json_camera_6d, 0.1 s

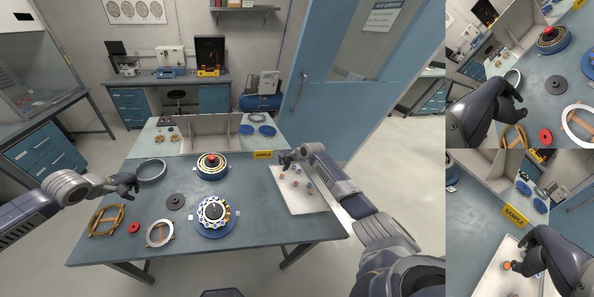R 322 94 802, 0 76 65, -11 -65 75, 19, tips 15 23 124, 15 71 126, 6 44 74, -10 40 66, -21 39 59. L -342 176 573, 0 76 65, -9 65 -75, 6, tips 15 -32 125, 16 -62 125, 6 -44 74, -10 -40 66, -22 -39 60. Base. Camera 682, 0 -76 -66
{"right": {"position": [0.322, 0.094, 0.802], "rotation": [-0.993, 0.073, -0.088, -0.114, -0.647, 0.754], "gripper": 0.019, "thumb": [0.015, 0.023, 0.124], "index": [0.015, 0.071, 0.126], "middle": [0.006, 0.044, 0.074], "ring": [-0.010, 0.040, 0.066], "little": [-0.021, 0.039, 0.059]}, "left": {"position": [-0.342, 0.176, 0.573], "rotation": [0.996, 0.060, -0.071, -0.093, 0.651, -0.754], "gripper": 0.006, "thumb": [0.015, -0.032, 0.125], "index": [0.016, -0.062, 0.125], "middle": [0.006, -0.044, 0.074], "ring": [-0.010, -0.040, 0.066], "little": [-0.022, -0.039, 0.060]}, "base": [0.000, 0.000, 0.000]}

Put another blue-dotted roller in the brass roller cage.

{"right": {"position": [0.358, 0.075, 0.828], "rotation": [-1.000, -0.001, -0.002, -0.001, -0.657, 0.754], "gripper": 0.019, "thumb": [0.015, 0.023, 0.124], "index": [0.015, 0.070, 0.126], "middle": [0.006, 0.044, 0.074], "ring": [-0.010, 0.040, 0.066], "little": [-0.021, 0.039, 0.059]}, "left": {"position": [-0.342, 0.176, 0.573], "rotation": [0.996, 0.060, -0.071, -0.093, 0.650, -0.754], "gripper": 0.005, "thumb": [0.015, -0.032, 0.124], "index": [0.015, -0.061, 0.125], "middle": [0.006, -0.044, 0.074], "ring": [-0.010, -0.040, 0.066], "little": [-0.022, -0.039, 0.060]}, "base": [0.000, 0.000, 0.000]}
